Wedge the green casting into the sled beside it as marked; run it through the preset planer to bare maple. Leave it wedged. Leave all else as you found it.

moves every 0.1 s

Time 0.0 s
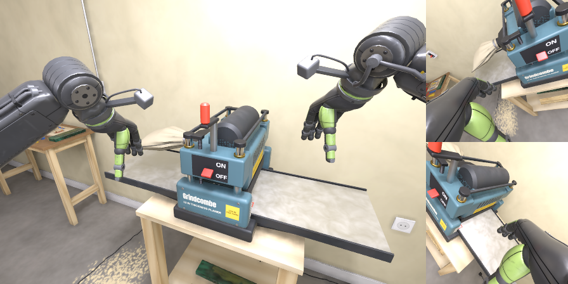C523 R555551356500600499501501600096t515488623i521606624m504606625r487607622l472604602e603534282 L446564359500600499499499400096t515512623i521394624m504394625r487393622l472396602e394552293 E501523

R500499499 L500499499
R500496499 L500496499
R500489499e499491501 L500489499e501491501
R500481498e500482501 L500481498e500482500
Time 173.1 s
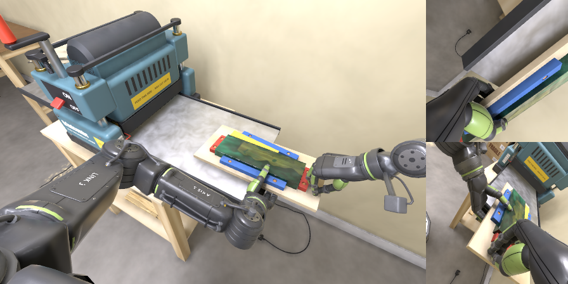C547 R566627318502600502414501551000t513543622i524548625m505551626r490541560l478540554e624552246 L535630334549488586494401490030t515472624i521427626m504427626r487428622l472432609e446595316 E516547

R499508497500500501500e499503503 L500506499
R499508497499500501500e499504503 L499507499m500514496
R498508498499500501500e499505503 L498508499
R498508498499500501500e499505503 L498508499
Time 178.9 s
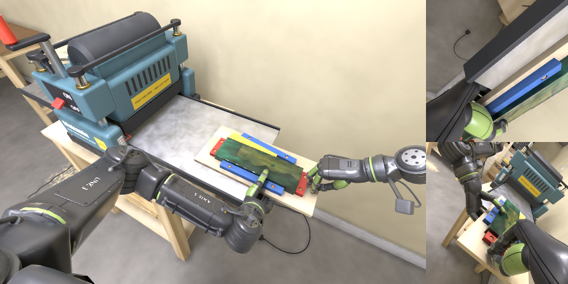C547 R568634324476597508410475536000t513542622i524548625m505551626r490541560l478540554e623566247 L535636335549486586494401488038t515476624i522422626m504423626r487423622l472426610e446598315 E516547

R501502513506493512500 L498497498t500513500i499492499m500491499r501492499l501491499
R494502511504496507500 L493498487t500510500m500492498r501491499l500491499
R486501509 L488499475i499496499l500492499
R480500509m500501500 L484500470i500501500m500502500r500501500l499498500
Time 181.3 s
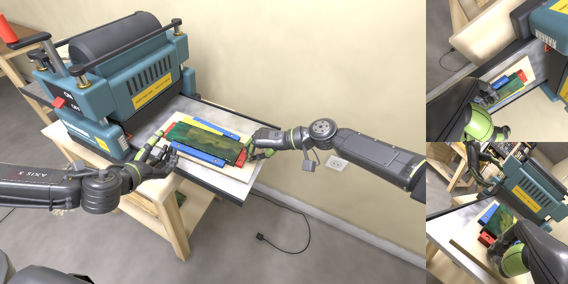C547 R527634352467594511411466531000t513541622i524548625m505549625r490541560l478540554e599576278 L459610347539486591494401487052t515486625i521419625m504419626r488419621l472417609e377564286 E516547

L448487502501497500500
L446485497501496500500
L444484492500496500500e483478434
L444483486500497500500e490480428
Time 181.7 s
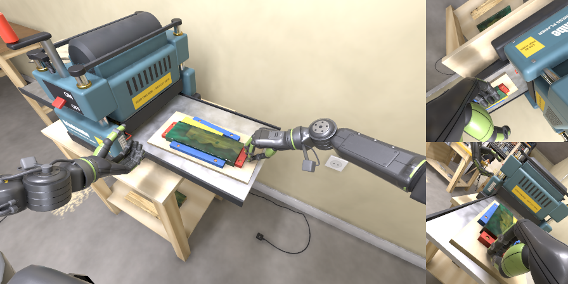C547 R527634352467594511411465531000t513541622i524548625m505549625r490541560l478540554e599576278 L435604345534486593495401487052t515486625i521419625m504419626r488419621l472417609e367554260 E516547

L447483481500497500500e498479431
L454484479500497500500
L461485481501497500500
L462487492501497500500
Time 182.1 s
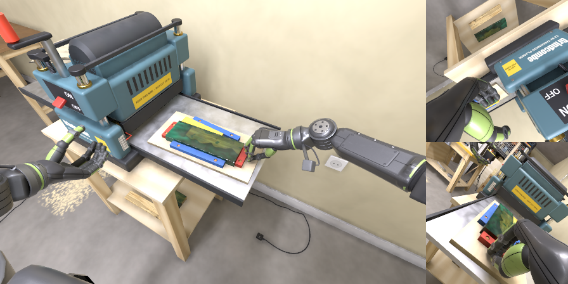C547 R527634352467594512411465531000t513541622i524548625m505549625r490541560l478540554e599576279 L415598338530485594495401486052t515486625i521419625m504419626r488419621l472417609e368545234 E516547

L459488504500497500500
L458490515500498500500
L457491522500498500500
L458492525500498500500
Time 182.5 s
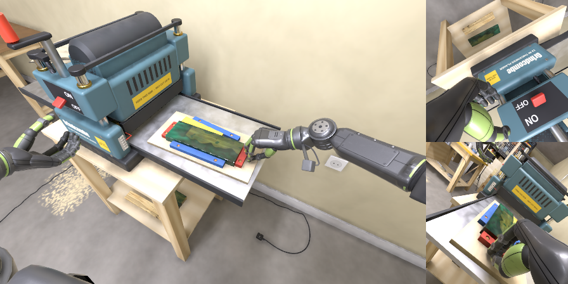C547 R527634352468594512411466531000t513541622i524548625m505549625r490541560l478540554e599576279 L396594345527486595495401487052t515486625i521419625m504419626r488419621l472417609e370539231 E516547

L458492525500498500500
L458492525501498500500
L462492523501498500500
L476495514
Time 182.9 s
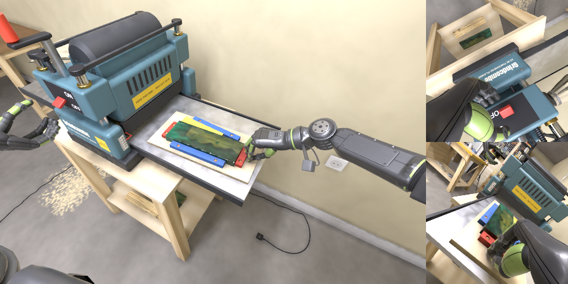C547 R527634352468594512411466531000t513541622i524548625m505549625r490541560l478540554e599576278 L379591356525485596496401486052t515486625i521419625m504419626r488419621l472417609e369539238 E516547

L492497504
hold
hold
L505501505
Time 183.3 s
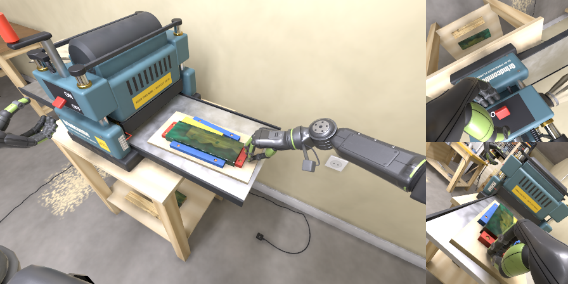C547 R527634352468594512411466531000t513541622i524548625m505549625r490541560l478540554e599576279 L379591356525485596496401486052t515486625i521419625m504419626r488419621l472417609e369539239 E516547

Rm500501501 L509502511499500501500
L510503514
L509502514
L509501513
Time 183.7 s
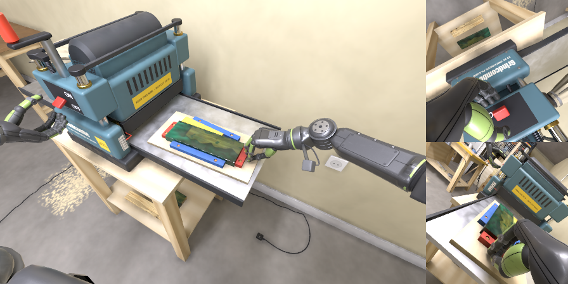C547 R527634352468594511411466531000t513540622i524548625m505549625r490541560l478540554e599575278 L383593363525486596496401487052t515486625i521419625m504419626r488419621l472417609e369539245 E516547

L508499511
L506496508
L505493505
L503490502
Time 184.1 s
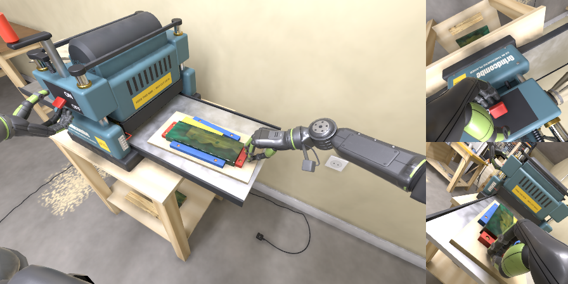C547 R527634352468594512411466531000t513540622i524548625m505549625r490541560l478540554e599575278 L385591366525486596496401487052t515486625i521419625m504419626r488419621l472417609e369538250 E516547

L501487500
L500486498
L500486498500500501500
L500486499
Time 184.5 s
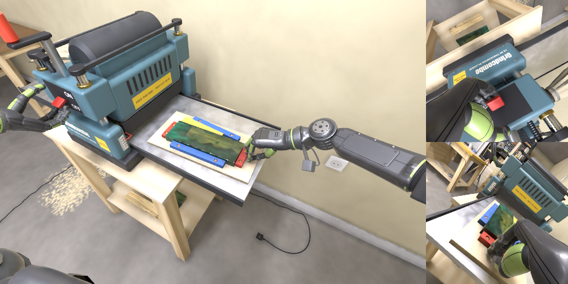C547 R527634351468594511411466531000t513540622i524548625m505548625r490541560l478540554e599575278 L385587366525487596497401488056t515486625i521414625m504416626r488419621l472417609e370533250 E516547

L501486499i500505500
L501493499i500507500m501505499
L501502499i500507500m501506499
L501506499i500501500m500503499
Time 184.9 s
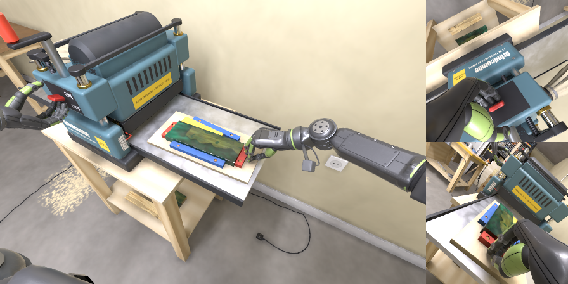C547 R527634352468594512411466531000t513540622i524548625m505549626r490541560l478540554e599576278 L385585366525487596497401487050t515487625i521422625m504421625r488419621l472417609e370532250 E516547

Rm500501500 Lm499500500
Li500498500m500499500
Rt499501500
hold
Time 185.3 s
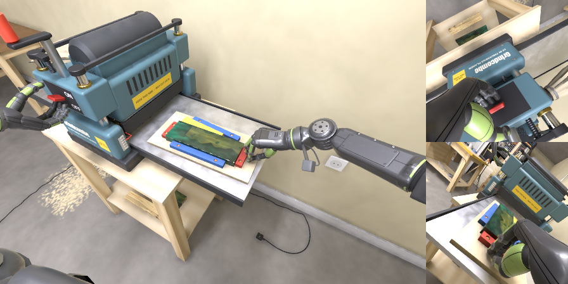C547 R527634352468594511411466531000t513540622i524548625m505549625r490541560l478540554e599575278 L385586366525487596497401487051t515487625i521420625m504420625r488419621l472417609e370533250 E516547

hold
hold
hold
hold
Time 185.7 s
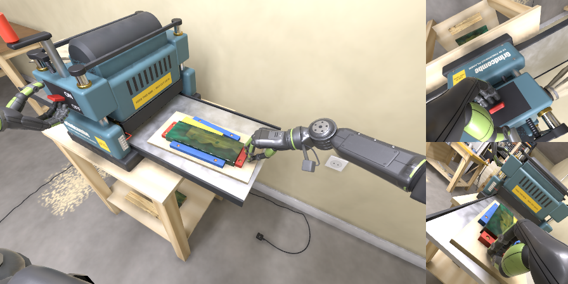C547 R527634352468594511411466531000t513541622i524548625m505549625r490541560l478540554e599575278 L385586366525487596497401487051t515487625i521420625m504420625r488419621l472417609e370533250 E516547

hold
hold
hold
hold
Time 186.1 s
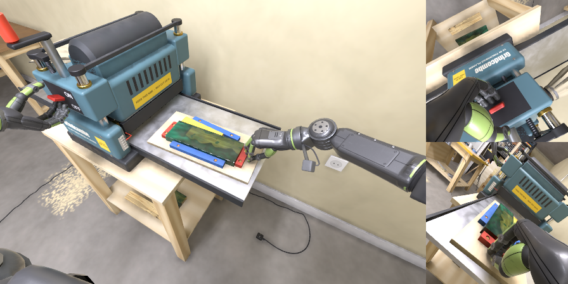C547 R527634352468594511411466531000t513541622i524548625m505549625r490541560l478540554e599575278 L385586366525487596497401487051t515487625i521420625m504420625r488419621l472417609e370533250 E516547

hold
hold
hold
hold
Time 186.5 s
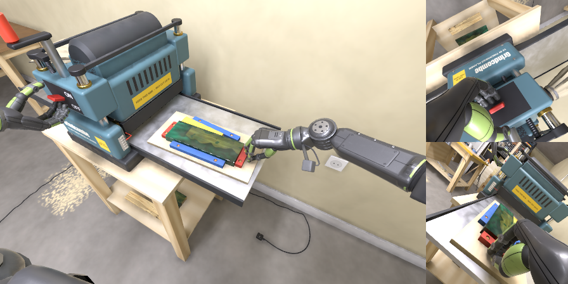C547 R527634352468594511411466531000t513541622i524548625m505549625r490541560l478540554e599575278 L385586366525487596497401487051t515487625i521420625m504420625r488419621l472417609e370533250 E516547

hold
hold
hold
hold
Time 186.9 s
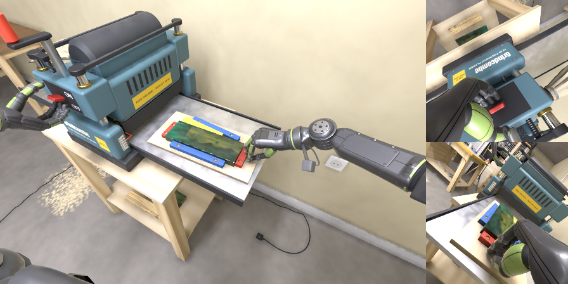C547 R527634352468594511411466531000t513541622i524548625m505549625r490541560l478540554e599575278 L385586366525487596497401487051t515487625i521420625m504420625r488419621l472417609e370533250 E516547

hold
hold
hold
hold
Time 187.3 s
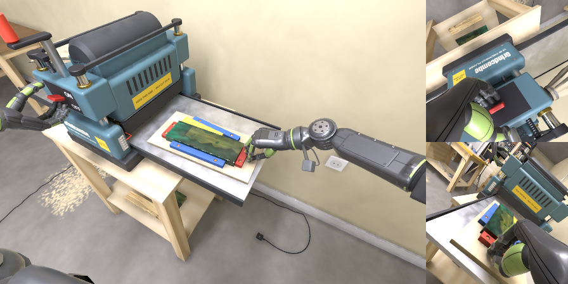C547 R527634352468594511411466531000t513541622i524548625m505549625r490541560l478540554e599575278 L385586366525487596497401487051t515487625i521420625m504420625r488419621l472417609e370533250 E516547

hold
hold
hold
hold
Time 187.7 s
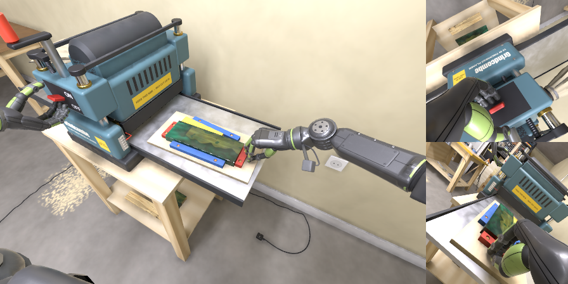C547 R527634352468594511411466531000t513541622i524548625m505549625r490541560l478540554e599575278 L385586366525487596497401487051t515487625i521420625m504420625r488419621l472417609e370533250 E516547

R491500503
R483500507
R478500509
R478500509m500502501
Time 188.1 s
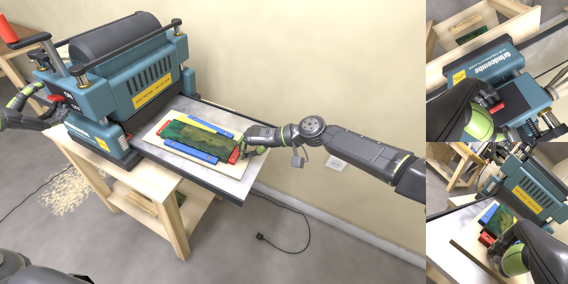C547 R520634355468594511411466531000t513540622i524548625m505548625r490541560l478540554e594576282 L385586366525487596497401487051t515487625i521420625m504420625r488419621l472417609e370533250 E516547

R478500508
R478500508
R478500508
R478500508t500501499
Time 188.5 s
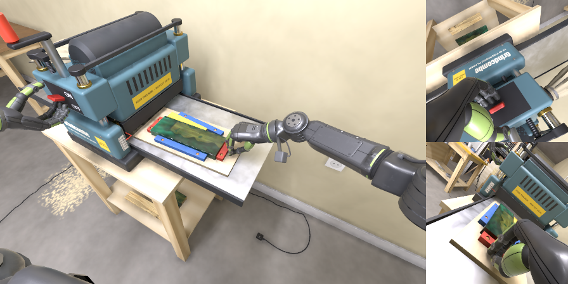C547 R511634359468594511411466531000t513540622i524548625m505548625r490541560l478540554e587577286 L385586366525487596497401487051t515487625i521420625m504420625r488419621l472417609e370533250 E516547

R478500509m500503501
R478500509
R478500508
R479500508
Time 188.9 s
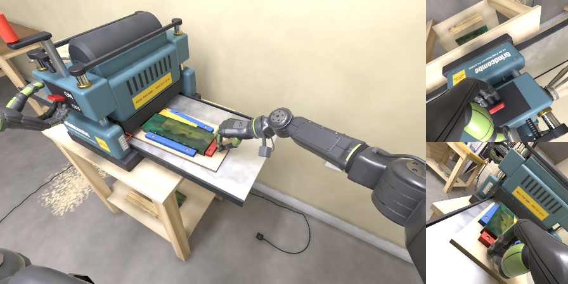C547 R502634363468594511411466531000t514540621i524548625m505548624r490541560l478540554e578578289 L385586366525487596497401487051t515487625i521420625m504420625r488419621l472417609e370532249 E516547

R480500507m500503502e475499509
R481500507
R482500507
R483500506
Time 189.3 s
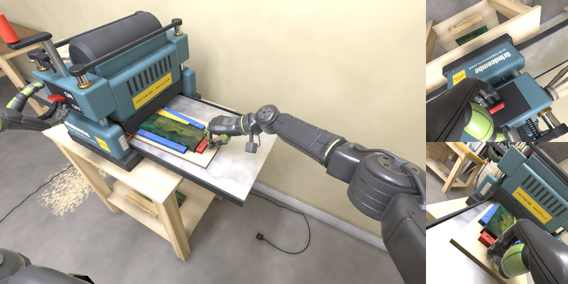C547 R495634366468594511411466531000t514540621i524548625m505548625r490541560l478540554e568578292 L385586366525487596497401487051t515487625i521420625m504420625r488419621l472417609e370533249 E516547

R485500505
R486501505
R486501505
R485501505t499503499
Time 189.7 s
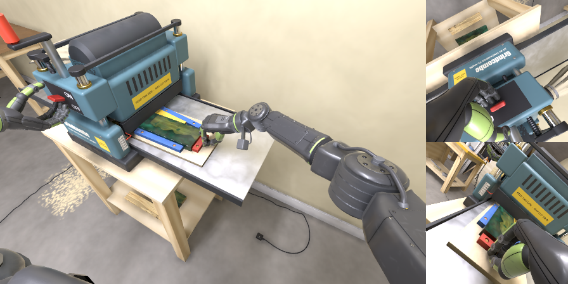C547 R490634369468594512411466531000t515537622i524547624m505543622r490541560l478540554e560579294 L385586366525486596497401487051t515487625i521420625m504420625r488419621l472417609e370533250 E516547

R487502504t499503499m499510505
R493502501
Rm500504502
Rt501511496i498494497m500494497l501500501
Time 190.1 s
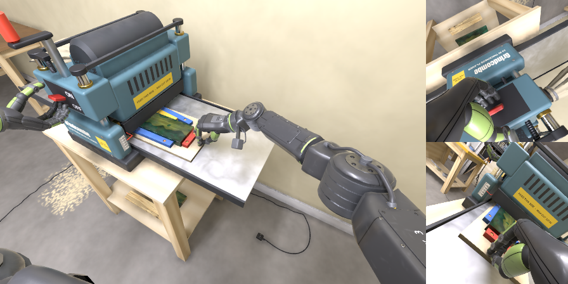C547 R488635369468594511411466531000t513541621i524548625m504552627r490541560l478540554e557579293 L385586366525487596497401487051t515487625i521420625m504420625r488419621l472417609e371533249 E516547

Rt503523490i496489494m500487492r500500499l501500500
Rt505529486i495487493m499484490r500501498l500500498
Rr500501497e495505499
Rt504519490i496492496m501489493e495509498
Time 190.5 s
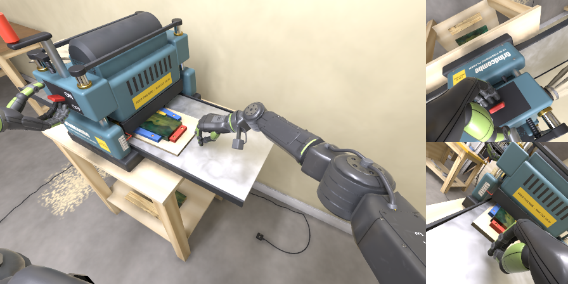C547 R488635369468594512411466531000t516553618i523547624m506547623r490542558l478540553e556580293 L385586366525487596497401487051t515487625i521420625m504420625r488419621l472417609e370533249 E516547

Ri496488494r499501498l500501498
Rt503518490i497486493e496507498
R505491496t502511493i499491495m499495496l500501500
R511482492t499487502i502512502m499514502r500498503l501498502e522503497
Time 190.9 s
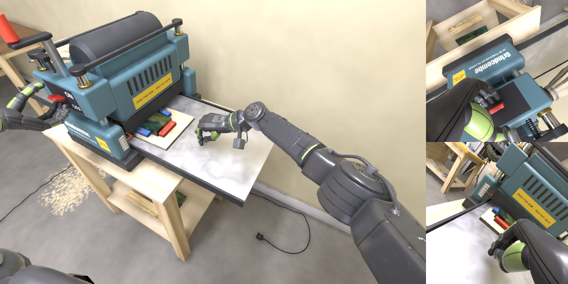C547 R489633368468594512411466531000t515554618i523547624m505547623r489543557l478541552e558583292 L385586366525487596497401487051t515487625i521420625m504420625r488419621l472417609e371532249 E516547

R516474491t498465505i505532504m500529505r501496505l500499504e530497498
R517472489t498458505i503540504m500533504r500499505l501498507e530492498
R517473487499501500500t498460505i502526502m500525503r500500503e531488497
R517475483499503499500t499479500i498511498m500515499r500500502
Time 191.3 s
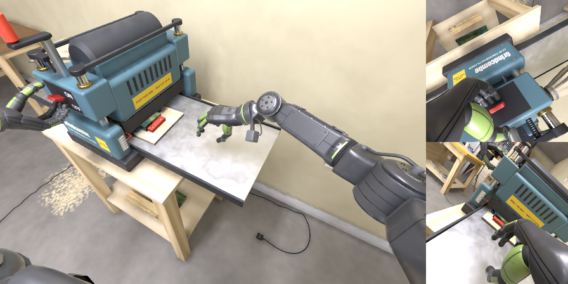C547 R496622364469594511411467532052t513514622i526582628m504579627r490541563l479539558e572580291 L385586366525487596497401487051t515487625i521420625m504420625r488419621l472417609e371532249 E516547

R518479478498507497500t501491500m501507499r500499503
R520482472496511495500t501496501r500500502l500500501
R521485467494514494500t501499501r500500502
R521485465494516494500t501500501
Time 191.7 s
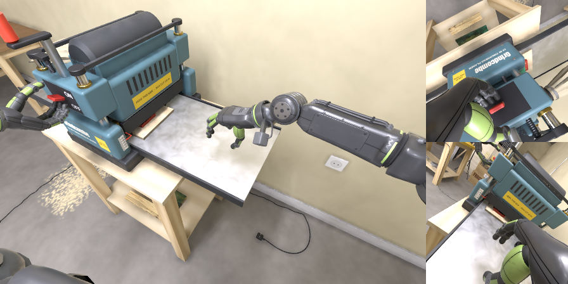C547 R505615352479597511416476549062t514508623i525584626m505585626r490540565l478539560e589569286 L385586366525487596497401487051t515487625i521420625m504420625r488419621l472417609e370532249 E516547

R521485464494516494500i499500500r500500501
R522485464493516494500t501501501i499500499m501499499
R522486464493516493500e519468486
R522486465494516493500e516472486
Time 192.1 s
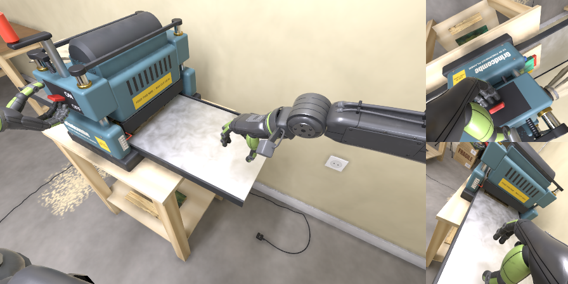C547 R515609337491599506429489569060t515509624i524584625m506584625r490540566l478539560e601553280 L385586366525487596497401487051t515487625i521420625m504420625r488419621l472417609e370533249 E516547

R522486465494516493500e514477486
R522486465493516493500e513479486
R517489474495512495500
R508495488
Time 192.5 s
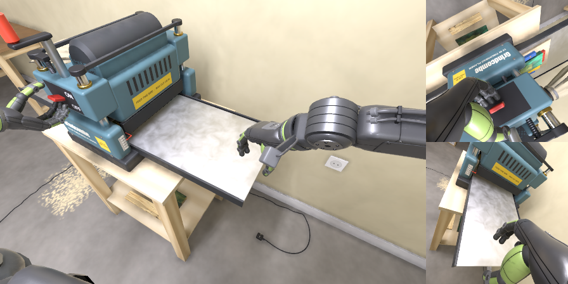C547 R523604325500600501443499582060t515509624i524584625m506584625r490540566l478539560e607545274 L385586366525487596497401487051t515487625i521420625m504420625r488419621l472417609e370533250 E516547

hold
R500499499
hold
hold
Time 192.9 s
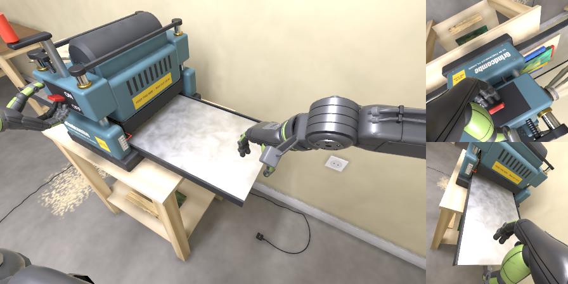C547 R523604325500600500443500582060t515509624i524584625m506584625r490540566l478539560e607544274 L385586366525487596497401487051t515487625i521420625m504420625r488419621l472417609e370533249 E516547

hold
hold
hold
hold
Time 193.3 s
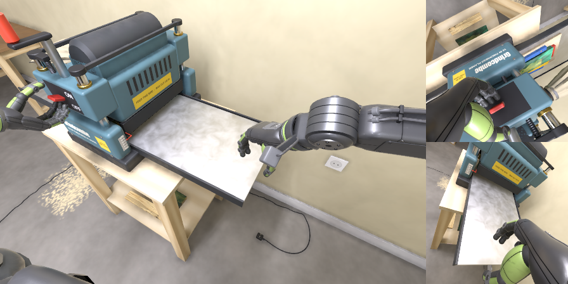C547 R523604325500600500443500582060t515509624i524584625m506584625r490540566l478539560e607544274 L385586366525487596497401487051t515487625i521420625m504420625r488419621l472417609e370533250 E516547

hold
hold
hold
hold
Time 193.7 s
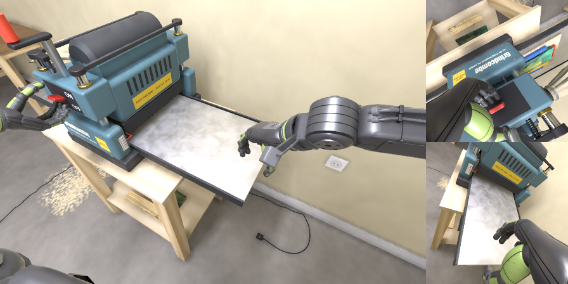C547 R523604325500600500443500582060t515509624i524584625m506584625r490540566l478539560e607544274 L385586366525487596497401487051t515487625i521420625m504420625r488419621l472417609e370533250 E516547

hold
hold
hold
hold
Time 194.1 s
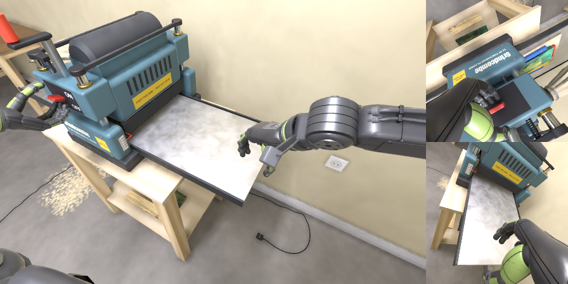C547 R523604325500600500443500582060t515509624i524584625m506584625r490540566l478539560e607544274 L385586366525487596497401487051t515487625i521420625m504420625r488419621l472417609e370533250 E516547

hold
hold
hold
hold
